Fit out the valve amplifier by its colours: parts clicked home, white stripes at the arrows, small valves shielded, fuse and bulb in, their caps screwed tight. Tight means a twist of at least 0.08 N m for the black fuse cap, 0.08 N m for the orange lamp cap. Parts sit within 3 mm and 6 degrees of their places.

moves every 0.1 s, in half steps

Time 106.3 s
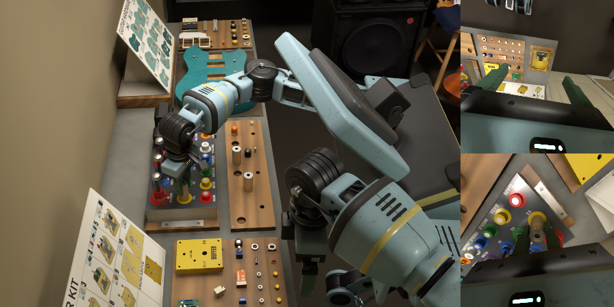C543 R459754482499600499453499412027e512702539 L527690375500600500496500400110e580652323

R502506501501500498510
R502504501
hold
R500498500
R500494500
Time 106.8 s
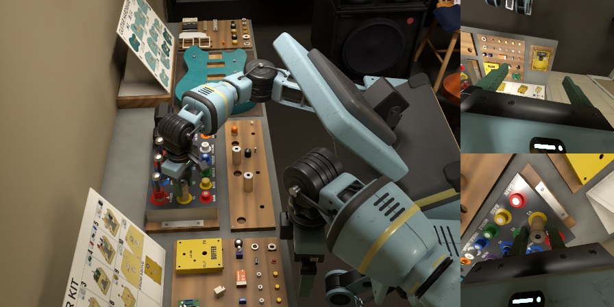C543 R459754483500600500453500412037e512702539 L526690375500600500496500400110e580652323

R500474500
R500454500
R508448503
R521456509
R546478521498500499500
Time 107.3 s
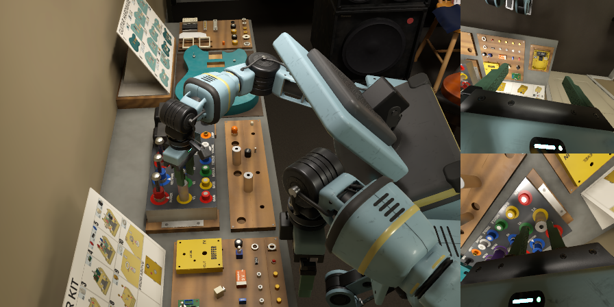C543 R463743484500600500453500412037e514697541 L526690375500600500496500400110e580652323

R572500533
R587518543
R593528545e545510580
R595534544e548510575
R594536543501500498500e549512567
